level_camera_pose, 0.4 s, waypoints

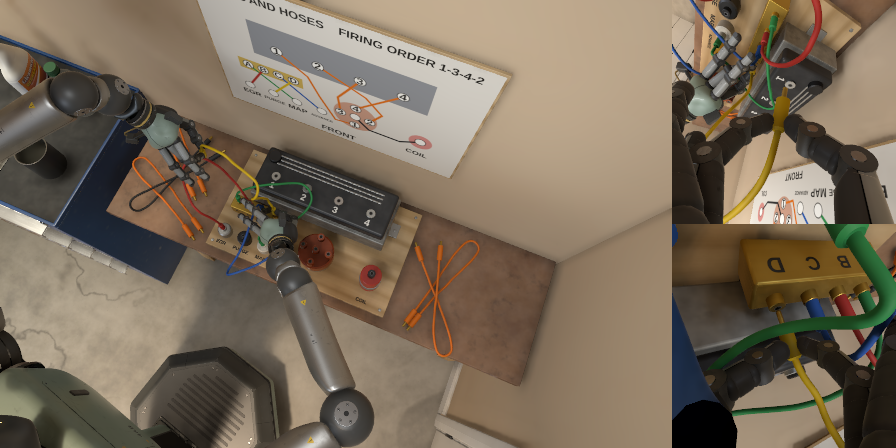R -161 1197 401, -17 64 75, -96 -27 1, 3, tips 0 -4 139, 23 88 141, 0 17 147, -23 87 141. L -316 1000 488, 50 86 -6, -2 8 100, 6, tips 0 8 144, 23 -77 145, 0 -15 146, -23 -76 145. Base. Camera 1309, 0 96 29, 100 0 0
R460799350483564575404473501003t500500500i500500500m500500500r500500500 L421750372550586494498508600006t500500500i500500500m500500500r500500500 B500500500

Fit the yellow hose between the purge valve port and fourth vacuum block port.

R460801350483564575404473501000t500530478m500443448 L421750372550586494498508600000t500482491m500529485
